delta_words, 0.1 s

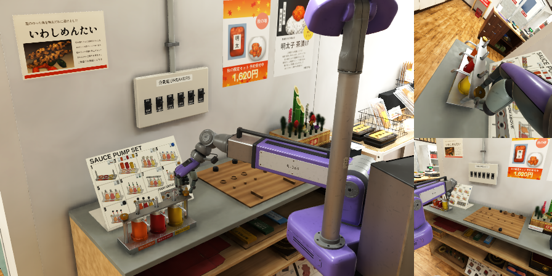R -89 781 1442, 0 100 0, -93 0 -36, 10, tips 15 27 122, 15 67 123, 6 36 86, -8 31 78, -18 32 70. Base. Camera 925, 0 36 93, 100 0 0

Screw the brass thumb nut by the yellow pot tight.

R right 0 cw 4 close 10t502522492i504476493m500498496r500499496l502499496 B500500500
